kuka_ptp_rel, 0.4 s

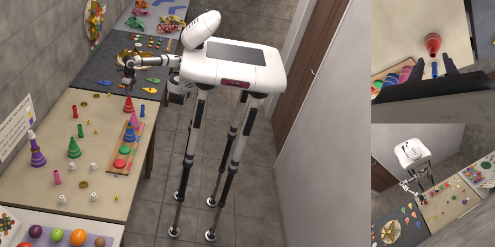R joints 96 91 -85 125 -86 94 -137, 568 -218 150, 0 0 -100, -23 -97 0, 46. Torso joints 659. Base. Camera 179 1418 1301, 0 -77 -63, -99 -10 12

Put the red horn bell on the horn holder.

PTP_REL {A1 0.12, A2 -1.83, A3 -4.13, A4 0.40, A5 -4.38, A6 -2.40, A7 0.12}
GRIP(7.2)
